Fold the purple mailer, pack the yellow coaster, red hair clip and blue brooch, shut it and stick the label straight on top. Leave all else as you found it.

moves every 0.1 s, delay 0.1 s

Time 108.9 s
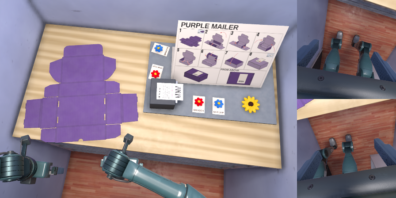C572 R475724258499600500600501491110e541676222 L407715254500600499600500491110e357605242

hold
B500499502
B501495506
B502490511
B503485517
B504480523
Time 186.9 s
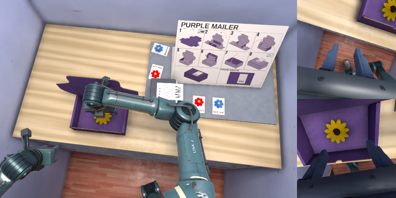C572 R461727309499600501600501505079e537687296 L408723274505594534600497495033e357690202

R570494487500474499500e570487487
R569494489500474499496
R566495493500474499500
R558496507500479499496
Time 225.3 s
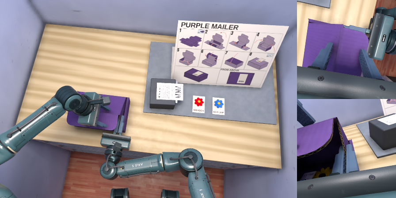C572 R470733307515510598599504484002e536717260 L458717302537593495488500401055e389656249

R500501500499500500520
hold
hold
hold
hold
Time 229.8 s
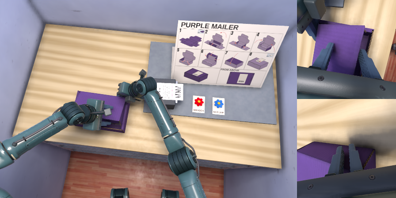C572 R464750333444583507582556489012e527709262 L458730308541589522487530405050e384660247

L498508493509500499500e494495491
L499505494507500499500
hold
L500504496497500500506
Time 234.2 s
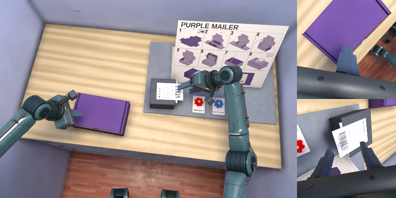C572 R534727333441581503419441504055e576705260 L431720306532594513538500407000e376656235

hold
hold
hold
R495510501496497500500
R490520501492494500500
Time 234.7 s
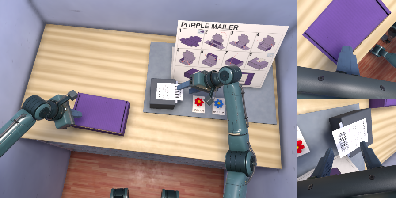C572 R534728333441581503419441504055e576705260 L431720306532594513538500407000e376656235

R486523501491493501500
R488520500493494501500
R490516499496497500500
R492511499
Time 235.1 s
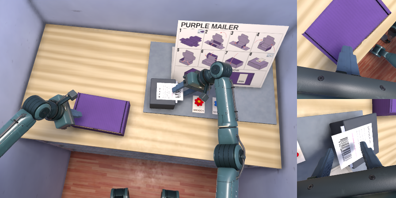C572 R529736333441580488420441504055e565700265 L431720306532594513538500407000e376656235

R493501499
R495491500500500500486
R498490500
R501495500500500500475
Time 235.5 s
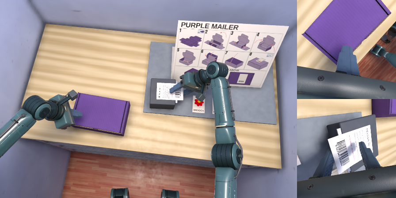C572 R526736333441580487419441504047e563700265 L431720306532594513538500407000e376656235

R503499500
R504499500500500500479
R503499500
R502500500500500500482
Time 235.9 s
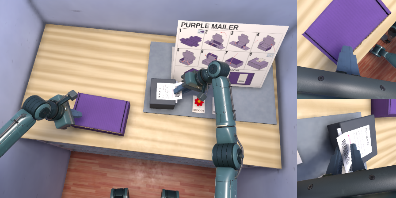C572 R527735333441580487419441504013e564699265 L431720306532594513538500407000e376656235

hold
hold
R503503500
R502502500
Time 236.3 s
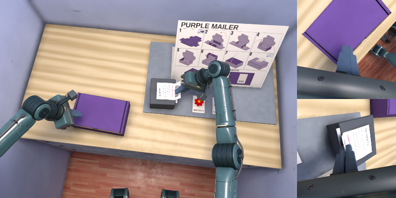C572 R527735333441580487420441504000e564699265 L431720305532594513538500407000e376656235

R499496500500500497500
R495488500499500494500
R490478500500500492500
R487473500500500491500
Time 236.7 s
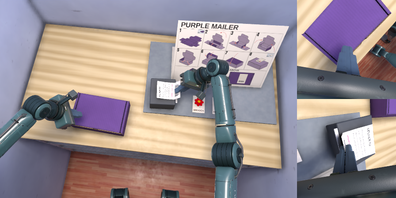C572 R526731333445582487417445504000e563697266 L431720306532594513538500407000e376656235

R483468500499500490500
R480465501499500490500
R473465500499504490500
R467469498499510492500
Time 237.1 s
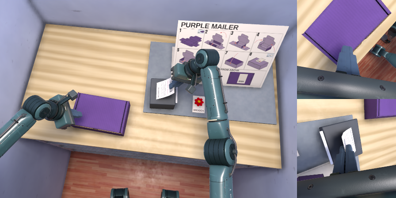C572 R517716333458590487409459507000e551682268 L431720306532594513538500407000e376656235

R458479497499519496500
R452487496499525499500e501517500
R452493491500527501500e507524500 Le501497501
R458495484502526503500 Le500502500
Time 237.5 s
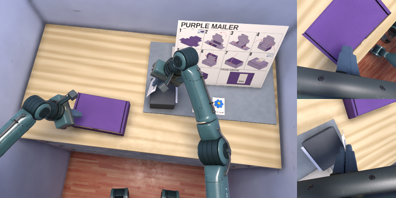C572 R501710332460592498412463531000e549685268 L431720306532594513538500407000e376656235

R464500478502524505500 L501501502
R469502471504523506500 L502501510501499497500
R471504465505523506500 L504502518502498493500
R472506462506524507500 L504504523503497491500
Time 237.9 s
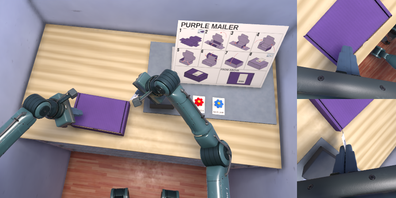C572 R486710322458589518430456556000e554698267 L431721308534593514539500408000e376657236

R470508461506525508500 L505504525504498492500
R470509466507525507500 L503503517503498494500
R469510472508524507500 L502500508502499497500
R470510480514523506500
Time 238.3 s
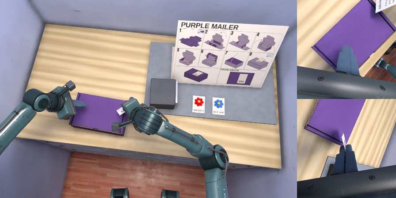C572 R474713307460581542459443571000e555711264 L433722316543588519542500409000e377660240

R471511486520521505500 L500500500
R472511492524520504500
R472512496525519503500
R471513500526519503500
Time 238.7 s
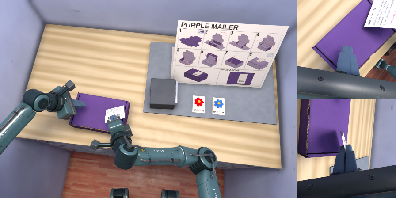C572 R462718302473561574484421559000e546717262 L433722316543588520542500409000e377661239

R472513502526519503500
R472513503526520503500
R472512503525519503500
R481507502517513502500
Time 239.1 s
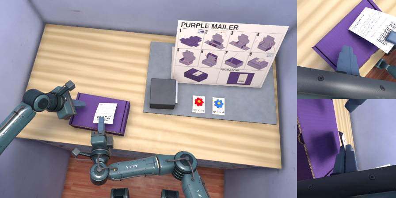C572 R450723302495528596500404528000e530720258 L433722316543588520542500409000e377661239

R492503501
R500500501
R501500500500500500500
hold
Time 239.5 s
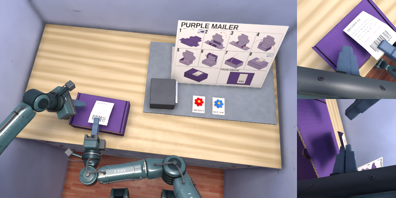C572 R447724302503517598503402517000e520721254 L433722316543588520542500409000e377661239

R500501501
R501509502498500500500
R501518502496500501500 L501501500
R501523502495500501500 L514507504
R500523502496499501500 L531515510
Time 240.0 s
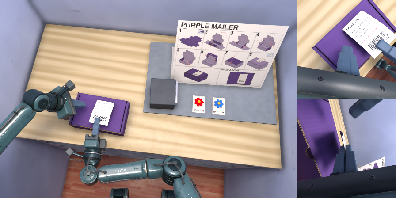C572 R447728303503520598504402519000e521722254 L433722316543588520542500409000e377661239

R500520502497500501500 L542520514
R500515501 L542521514
R499508500 L533523510
L521526506
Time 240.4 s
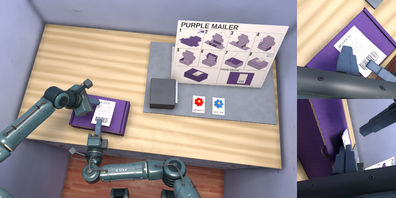C572 R447736303503524597505403524000e521725252 L447729321542588519542500409000e386661249

L510524503
R500500500 L503518502
L500509501
hold
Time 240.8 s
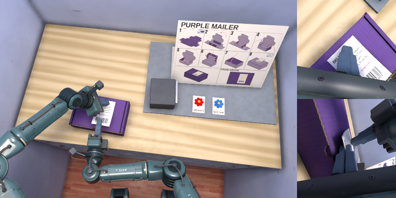C572 R447737303503524597505403524000e521726252 L453738323543588520542500409000e391664254

hold
R500497499500500500512
R500494499
R500494499
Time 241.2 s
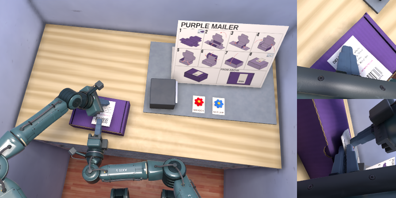C572 R447736304502524597505403523008e521726252 L453738323543588520542500409000e390664254

R500497496e500496502
R501500485
R501501471500500500488
R501503464500499500500
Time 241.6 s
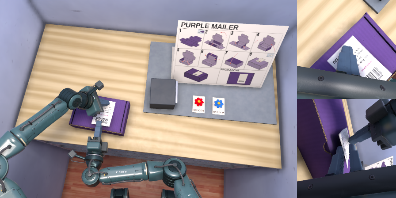C572 R447735299502524597505403523012e521725252 L453738323543588520542500409000e390664254

R501505467500498500500
R501515479500496499500
R500523491499494499500 L499505498
R501520506 L498505491
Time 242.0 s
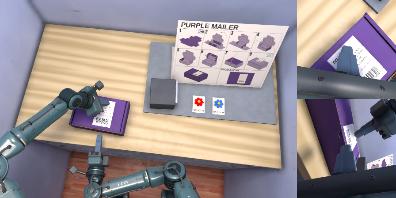C572 R447740287497524597503403524000e523730250 L453738323543588520542501409000e390664254

R502511514 L496506483
R501504512 L494506478
L494506476
R501501503500500500500 L495506475
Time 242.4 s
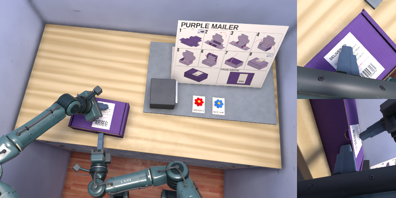C572 R448743290495524597503403524000e525730250 L452738318543588521542502409000e387663251

L494506475
L494505475
L494505474
L495505476e492493488
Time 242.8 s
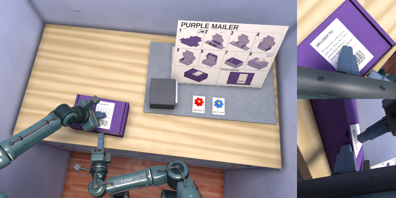C572 R448743291495524597503403524000e525731250 L450739309543588521542502409000e382661246

L495505477
L496505484
L498505491
hold
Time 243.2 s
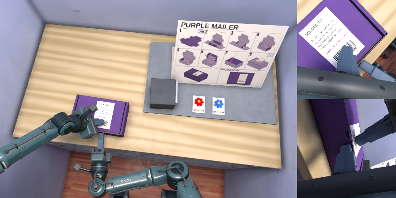C572 R448743291496524597503403524000e525731250 L449739302543588521542501409000e379659241

hold
R504492492500500500540e502496503 L496490497498500501540
R510483484 L491475497
R518472482 L480462500
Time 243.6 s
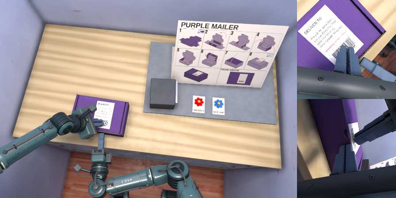C572 R450740288495524597503403524010e526729251 L448734302542588520542500409013e378657239

R525465487 L468461501
R529462492 L462461502
R528465493501500500500 L464464502
R518477495 L478477501
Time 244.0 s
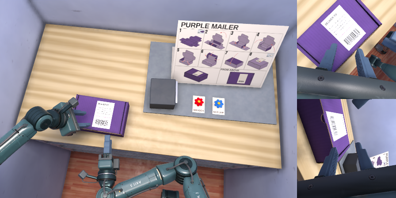C572 R459727284495524597503403525040e532727254 L435720302543588520542500409040e372657231

L491492500
L499500500
hold
hold
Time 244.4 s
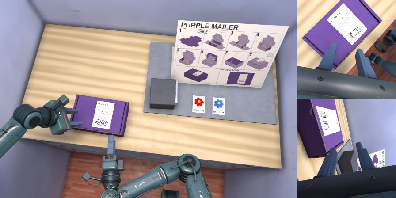C572 R463723283495524597503403524040e535725256 L431716302543588520542500409040e370658227

hold
hold
hold
hold
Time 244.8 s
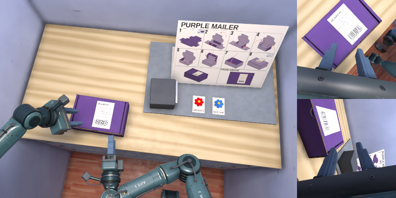C572 R463723283495524597503403524040e534726256 L431716302543588520542500409040e370658227

hold
hold
hold
hold
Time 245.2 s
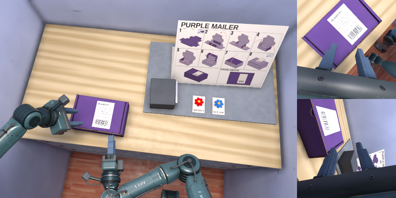C572 R463723283495524597503403524040e534726256 L431716302542588520542500409040e370658227

done
